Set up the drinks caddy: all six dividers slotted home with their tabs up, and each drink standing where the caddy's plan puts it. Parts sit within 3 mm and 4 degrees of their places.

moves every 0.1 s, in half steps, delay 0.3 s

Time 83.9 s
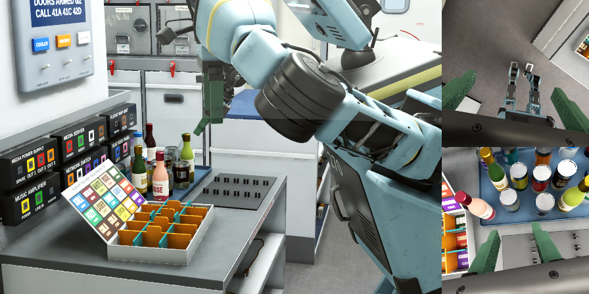C514 R479607719447584508514500599047e585566718 L496554521499600501487499599110e528536461

B486467514
B486465515
B486464516
B485463516
B485462516
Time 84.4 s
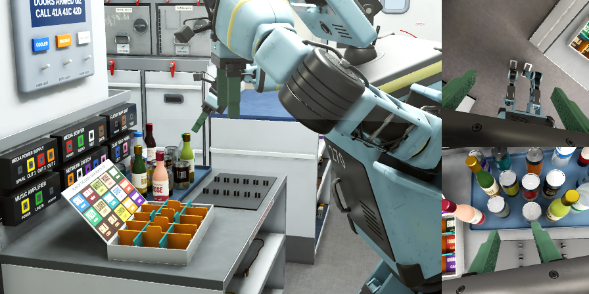C514 R476607731446584505509500600047e582566736 L503554534499600501482499598110e539536476

B485462516
B485463516
B485464516
B486465515
B487466515
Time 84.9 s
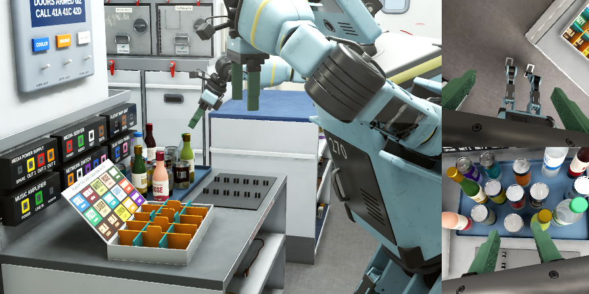C514 R472607745446584501503500600047e577566757 L511554550499600501476499597110e550536495

B487468514
B488470513
B489473512
B490475511
B491479509
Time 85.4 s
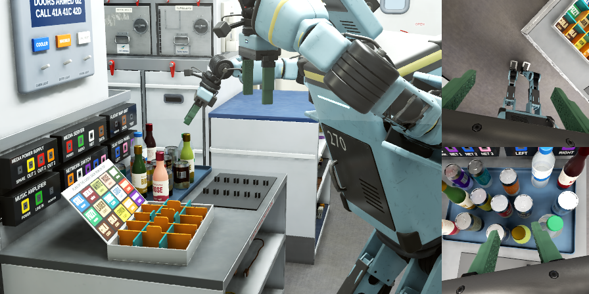C514 R467607758446584498497500600047e572566775 L518554566499600501471499596110e560536512

B493482507
B494486506
B496489505
B497493503
hold
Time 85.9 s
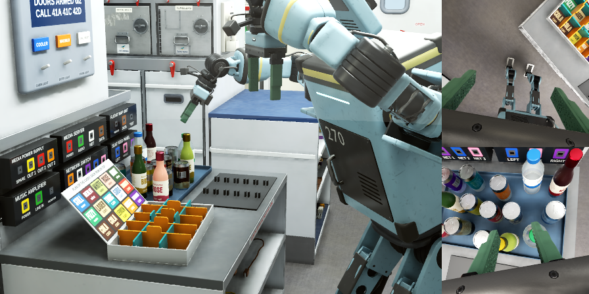C514 R464607766446584496494500600047e568566786 L521554576499600500467499594110e565536523

hold
hold
hold
hold
hold
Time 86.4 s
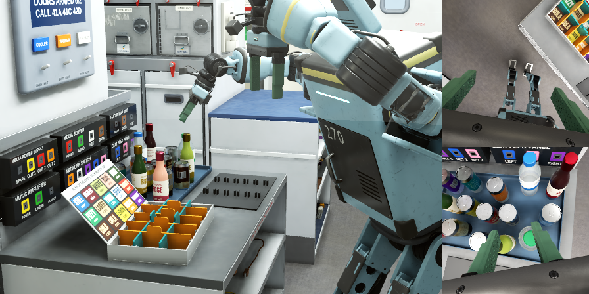C514 R463607767446584496493500600047e568566788 L522554578499600501467499594110e566536525

hold
hold
R485502504
R466504510
R441508515
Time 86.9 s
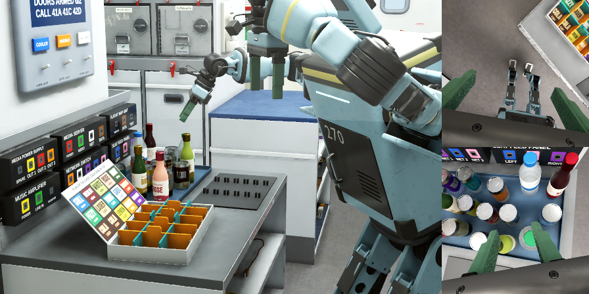C514 R463607767446584496493500600047e568566788 L522554578499600501467499594110e566536525

R418510522
R405512525
R400512526
R402510527
R410510525501500503500
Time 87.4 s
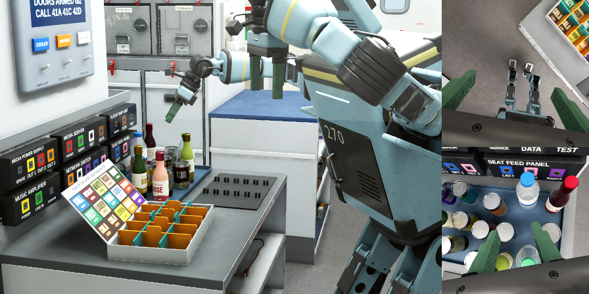C514 R445609772446584496493500600047e551566786 L522554578499600501467499594110e566536525

R433508518
R459504511
R481500506
R495500502
hold
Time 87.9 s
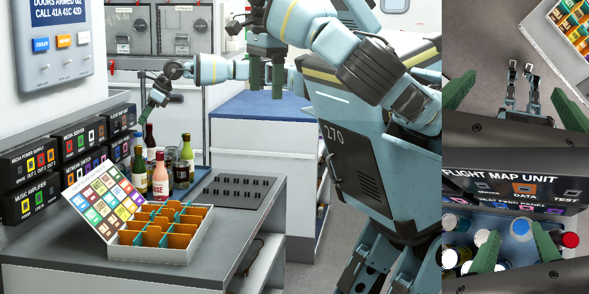C514 R426612777446584496493500600047e534567779 L522554578499600501467499594110e566536525

hold
R498512504
R496526504
R494542504
R494552504498500499500
R497546501
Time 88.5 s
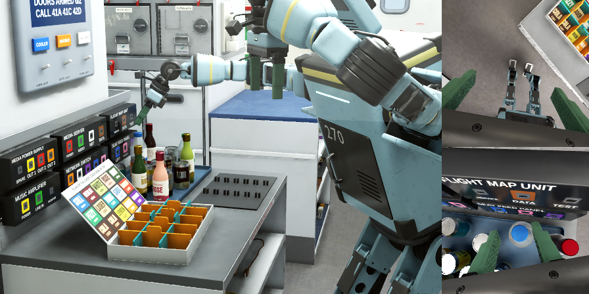C514 R424613778446584496493500600047e531568778 L522554578499600501467499594110e566536525

R500530500
R502514501
hold
hold
R500500500500500500495
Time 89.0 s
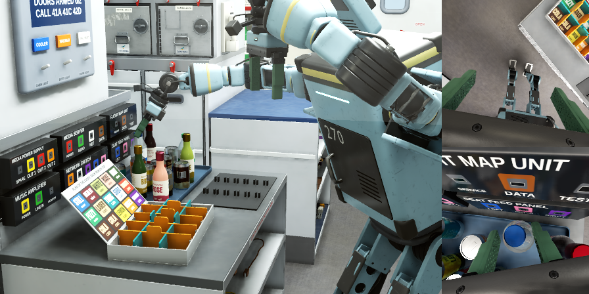C514 R423624779446584496493501600047e529570777 L522554578499600501467499594110e566536525

hold
R500500500500500500495
hold
R500500500500500500495
hold
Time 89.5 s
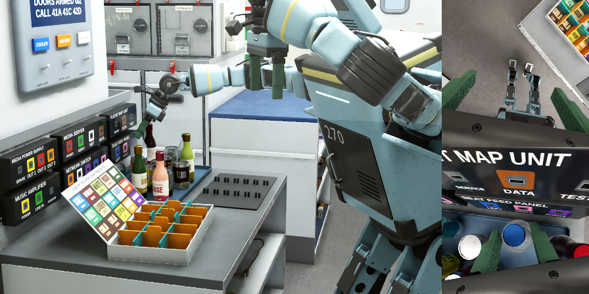C514 R423624779446584496493501600037e529570777 L522554578499600501467499594110e566536525

R500500500500500500495
hold
R500500500500500500495
hold
hold
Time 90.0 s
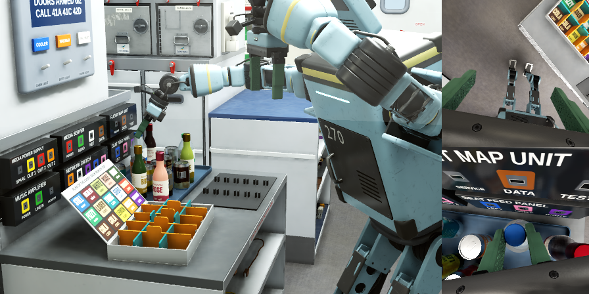C514 R423624779446584496493500600030e529570777 L522554578499600501467499594110e566536525

R500484500
R500464500
R500434500
R500408500
R500396496
R500392487
R502394474501498503500
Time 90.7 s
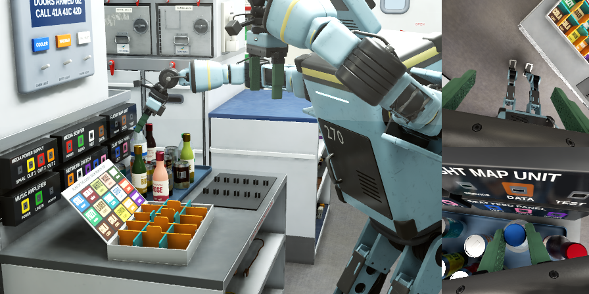C514 R423614779446584496493501600030e530568777 L522554578499600501467499594110e566536525

R503400457501496503500e489478495
R505412436499494502500e486476493
R505430418500492500500
R506452402500492500500
R506468394499490502500
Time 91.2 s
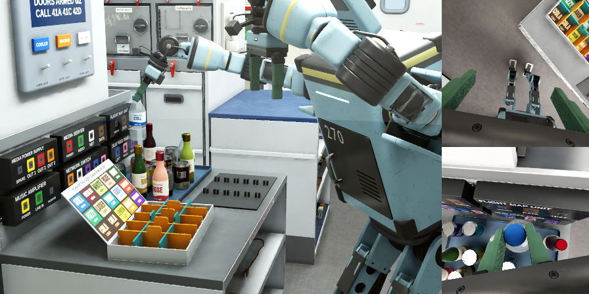C514 R424586771446584495491500600030e527562775 L522554578499600500467499594110e566535525

R509484391500490500500
R510494389500490500500
R508498388500490500500
R508500390500490500500
R508498390500490500500e470488474
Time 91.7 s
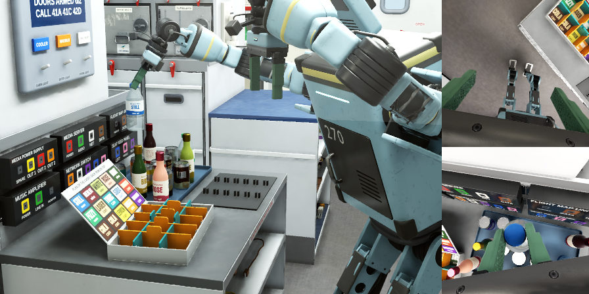C514 R425577746447584491483500599030e523561772 L522554578499600501467499594110e566536525

R509498391500490500500e469486471
R510496389499490502500
R508500388500490500500
R508498390500490500500
R509498391500490500500
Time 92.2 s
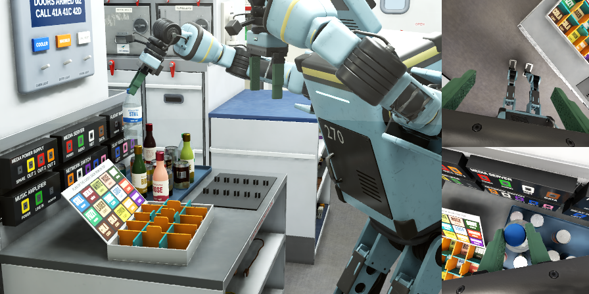C514 R428577712448584485473500596030e513559763 L522554578499600501467499594110e566536525

R509498391500490500500
R508498390499490502500e462482441
R508498388499490502500
R509496391500492500500
R510500389500490500500
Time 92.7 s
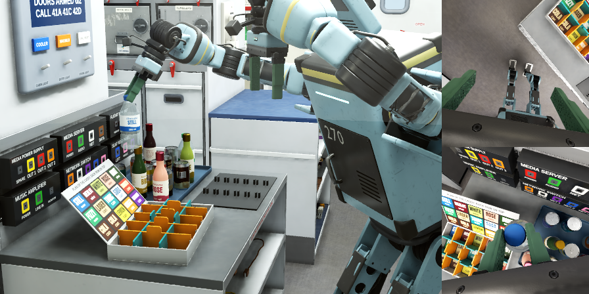C514 R430577681450584480464500593030e501556748 L522554578499600500467499594110e566536525

R508498388500490500500
R508498388500490500500
R509498391499490502500
R509500391499490502500
R509502391500490500500
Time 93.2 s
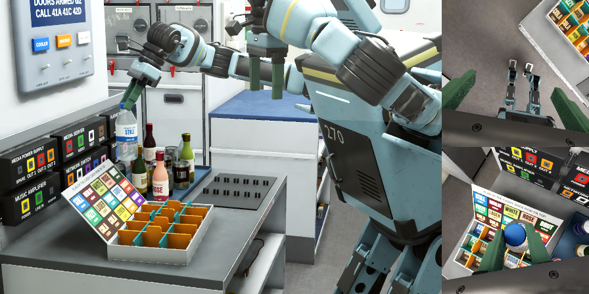C514 R433577650452584476456500590030e492553727 L522554578499600500467499594110e566535525

R509512393500492500500e492494411
R509526395500492500500e498498414
R509548411500492500500
R506568425499492502500
R503588453
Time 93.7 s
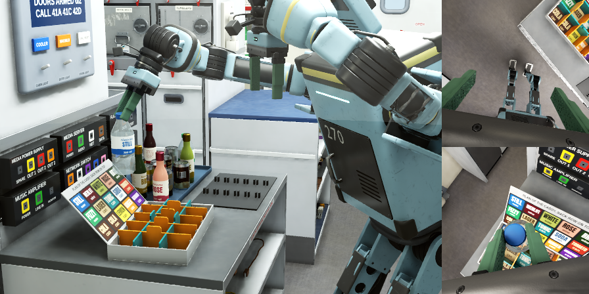C514 R435579620454584472448500586030e489552702 L522554578499600501467499594110e566536525

R502586474
R501568489
R501544498
R502518501500498500500
hold
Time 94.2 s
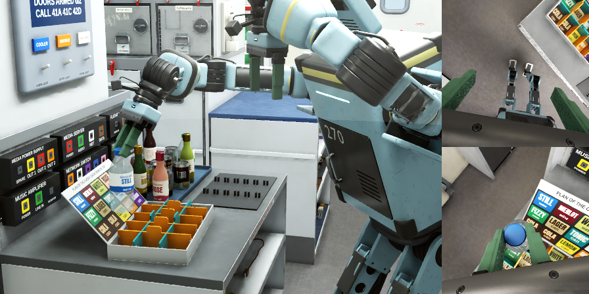C514 R436600605455584470444500583030e489562693 L522554578499600501467499594110e566536525

hold
R500512500
R501526498498500499500
R501534498
R500530500
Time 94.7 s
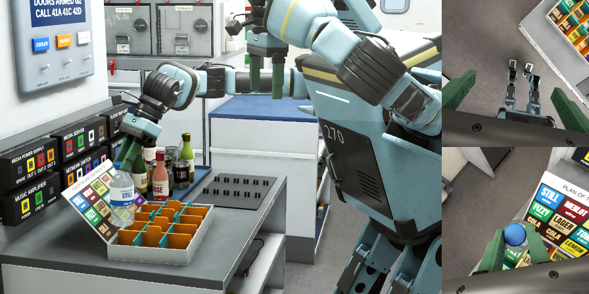C514 R437604604455584469444500583030e489564693 L522554578499600501467499594110e566535525

R502522501
R502514501
R504514502
R506514505
R504514504
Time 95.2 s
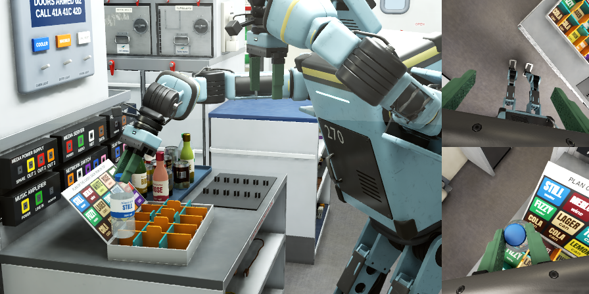C514 R437612604455584469444501583030e489568693 L522554578499600501467499594110e566535525

R501510503
hold
R503500499
hold
hold
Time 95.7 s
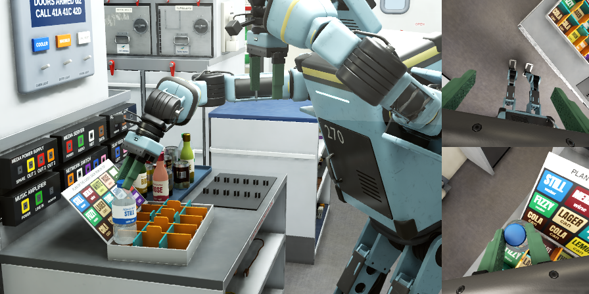C514 R437616605455584469444501583030e489570694 L522554578499600501467499594110e566536525

R500512500
R498526499
R498532499
R496528498
R500522500
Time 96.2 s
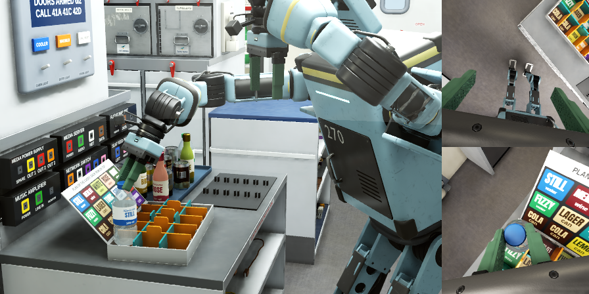C514 R438618605456584469444501583030e489572694 L522554578499600501467499594110e566536525

R502516501
hold
hold
hold
R498504499501500498512
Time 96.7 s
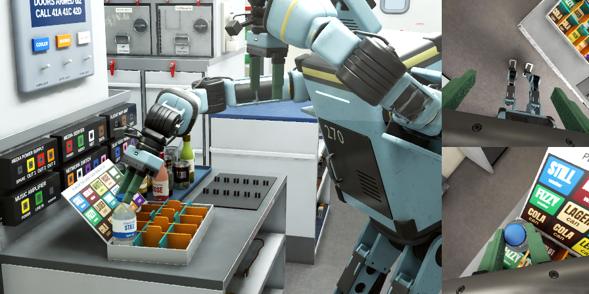C514 R437624604455584469444501583030e489575694 L522554578499600501467499594110e566535525

hold
R500502500500500500500
hold
R500496500
R500484500
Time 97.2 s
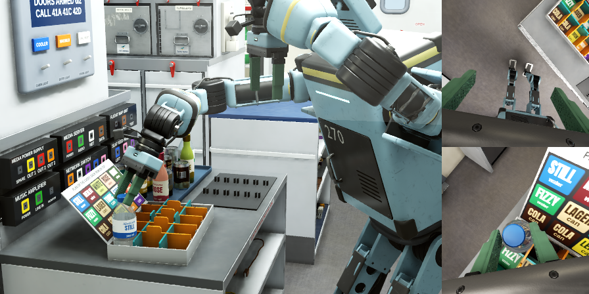C514 R437625604456584469444501583042e489575693 L522554578499600501467499594110e566536525

R499468502
R498446513
R496434531500500500527
R487456563
R482486591e497488583
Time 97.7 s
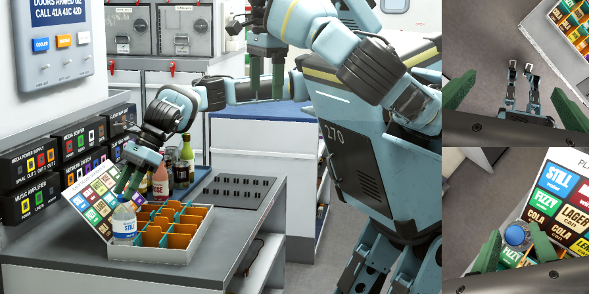C514 R437618606455584469444501583042e489571695 L522554577499600501467499594110e566536525

R480500604
R479502606
R479502606
R481502602
R481502602
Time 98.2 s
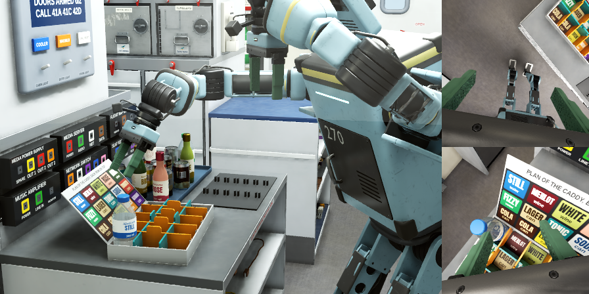C514 R432612629455584469444501583069e489569717 L522554578499600501467499594110e566536525

R479502606
R479504606e529496572
R480504604
R480502604
R480502604
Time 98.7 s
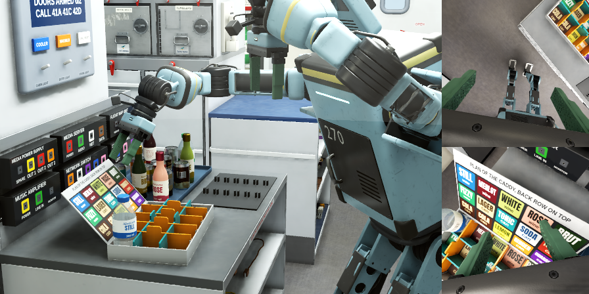C514 R426613658455584469444501583069e495569739 L522554578499600501467499594110e566536525

R478502603
R478502603
R480502604
R480502604
R479502606
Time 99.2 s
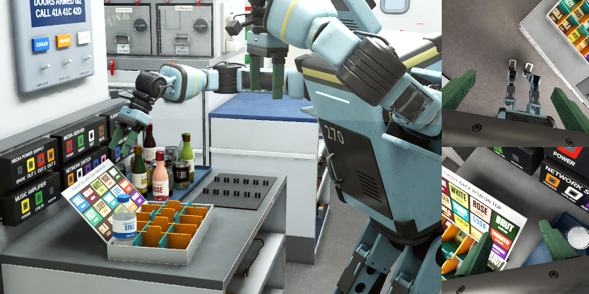C514 R420614688455584469444501583069e504570754 L522554578499600501467499594110e566536525

R480504604e522494524
R479508601
R480514599
R485542580
R489556555
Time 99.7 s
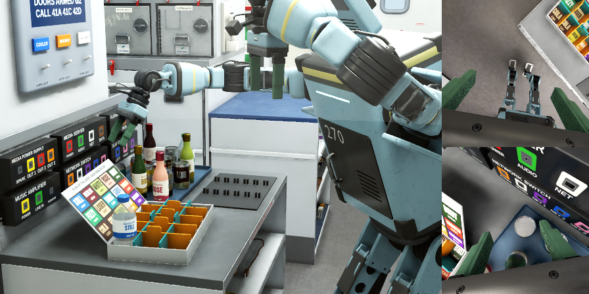C514 R415614717455584469444501583069e511570762 L522553578499600501467499594110e566535525

R493554528
R497540510
R499520502
R500506500
hold
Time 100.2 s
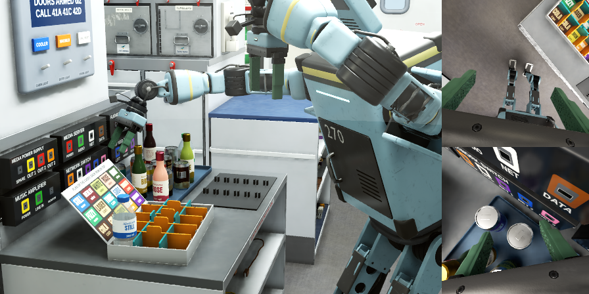C514 R412627730455584469444501583069e512574762 L522554578499600501467499594110e566535525

hold
R501512498
R499528497
R498546499
R498556499
R498550499
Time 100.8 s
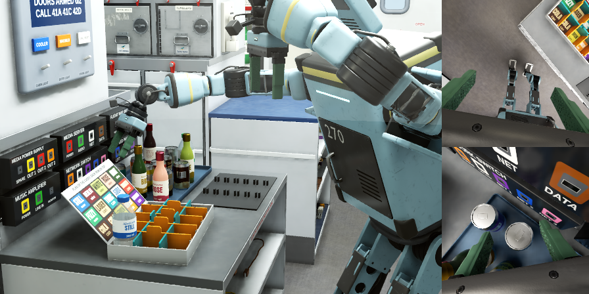C514 R412629730455584469444500583069e512575762 L522554578499600501467499594110e566535525

R500534500
R502516501
R500504500
hold
R500500500500500500495
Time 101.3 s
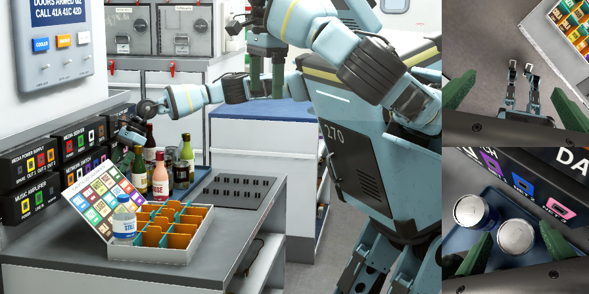C514 R412641730455584469444500583069e511579760 L522554578499600501467499594110e566535525

hold
R500500500500500500495
hold
R500500500500500500495
hold
R500500500500500500495
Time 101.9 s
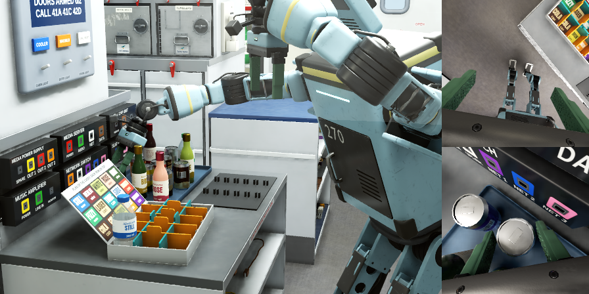C514 R412641730455584469444500583059e511579760 L522554578499600501467499594110e566535525

hold
R500500500500500500495
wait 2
R500486500
R500466500
R500438500
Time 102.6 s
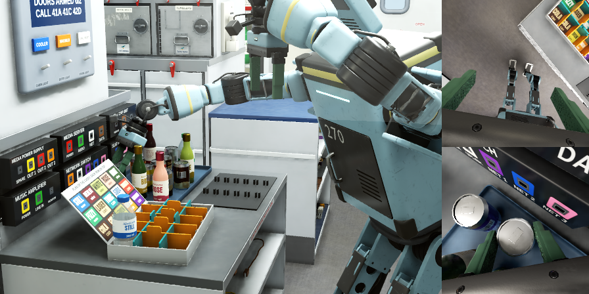C514 R412641730455584469444500583052e511579760 L522554578499600501467499594110e566535525

R502420501
R501406498
R502398496e503462508
R505394489
R510398480
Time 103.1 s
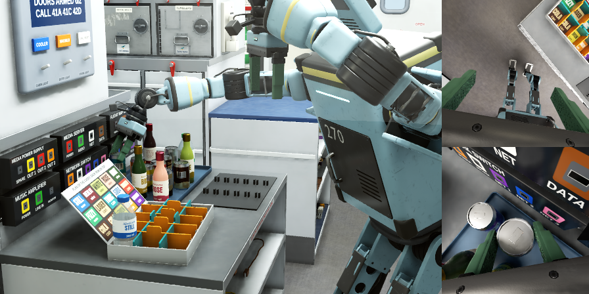C514 R412627730455584469444500583052e512574762 L522554578499600501467499594110e566535525

R519406462
R528422444
R536444427
R541464413500500500500
R543486408
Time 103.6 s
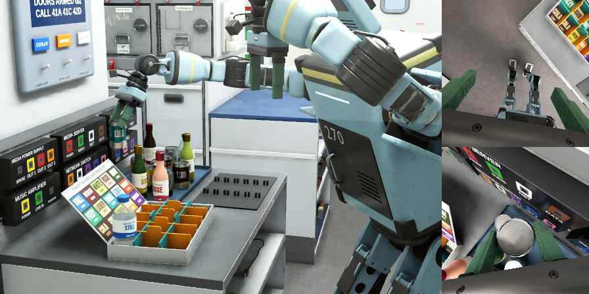C514 R415600723455584469444500583052e512565763 L522554578499600501467499594110e566536525

R544500406500500500500
R546510407e488494488
R546514407
R545514409
R546518407
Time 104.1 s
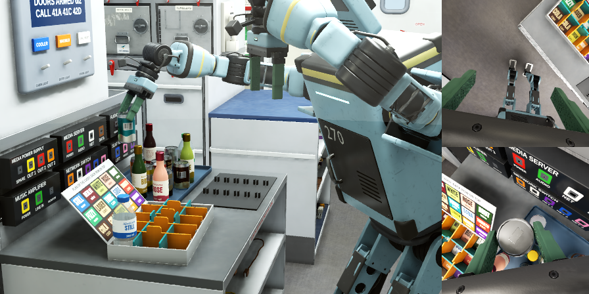C514 R427594699455584470444500583052e510564761 L522554578499600501467499594110e566536525

R544516406
R543516408
R545514409e469494455
R546514407
R543512408
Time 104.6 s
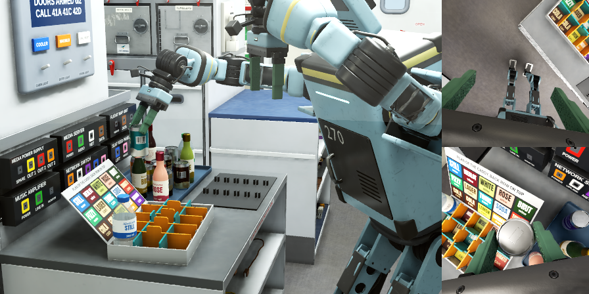C514 R439598673455584470444500583052e503565753 L522554578499600501467499594110e566536525

R543516408
R543522408
R543530414e472504430
R534548432
R522562455
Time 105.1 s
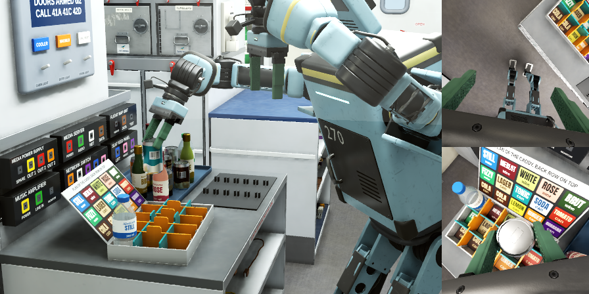C514 R452603647455584469444500583052e494565736 L522554578499600501467499594110e566536525

R511556478
R504538493
R501518498
hold
hold
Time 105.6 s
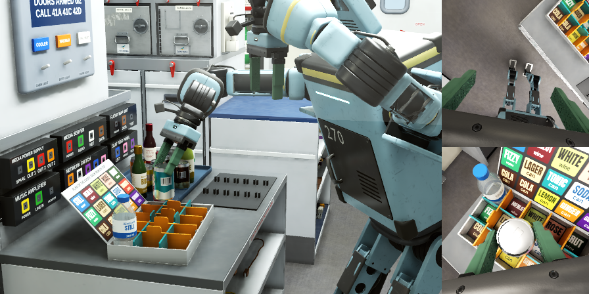C514 R459616633455584469444501583052e491571727 L522554578499600501467499594110e566536525

hold
R499516502
R499534502
R499548502
R500554500
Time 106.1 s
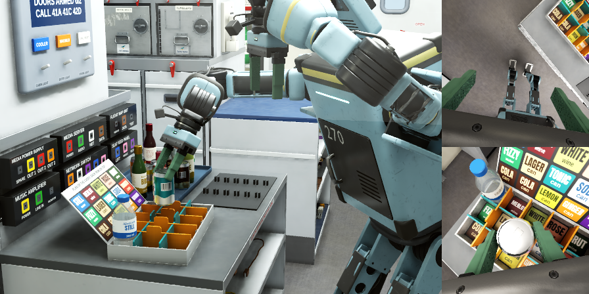C514 R459619633455584469444501583052e491572727 L522554578499600501467499594110e566536525

R500558500e502522496
R500556500
R500548500
R502540501
R500528500
